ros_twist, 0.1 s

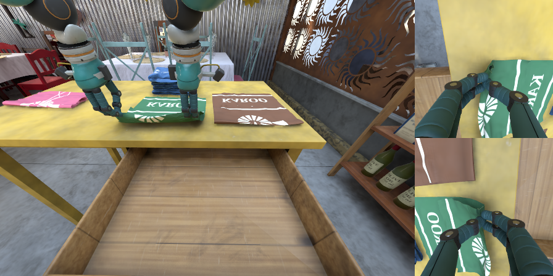R 568 46 859, 18 2 -98, -98 3 -18, 0, tips 0 -6 145, 12 4 146, -12 4 147. L 578 279 858, 17 -1 -98, 98 -7 18, 0, tips 0 6 145, 12 -1 145, -12 -5 147. Base. Head 0 38. Camera 194 0 1054, 79 0 -62, 0 -100 0

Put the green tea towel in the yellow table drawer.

right_twist: {linear: {x: 0.008, y: -0.007, z: 0.014}, angular: {x: 0.00, y: 0.00, z: 0.00}}
right_gripper: {position: 0.000}
right_thumb: {thumb_x: 0.000, thumb_y: 0.000, thumb_z: 0.000}
right_index: {index_x: 0.000, index_y: 0.000, index_z: 0.000}
right_middle: {middle_x: 0.000, middle_y: 0.000, middle_z: 0.000}
left_twist: {linear: {x: 0.018, y: 0.003, z: 0.023}, angular: {x: 0.01, y: -0.04, z: 0.02}}
left_gripper: {position: 0.000}
left_thumb: {thumb_x: 0.000, thumb_y: 0.000, thumb_z: 0.000}
left_index: {index_x: 0.000, index_y: 0.000, index_z: 0.000}
left_middle: {middle_x: 0.000, middle_y: 0.000, middle_z: 0.000}
cmd_vel: {linear: {x: 0.000, y: 0.000}, angular: {z: 0.00}}
head: {pan: 0.00, tilt: 0.00}
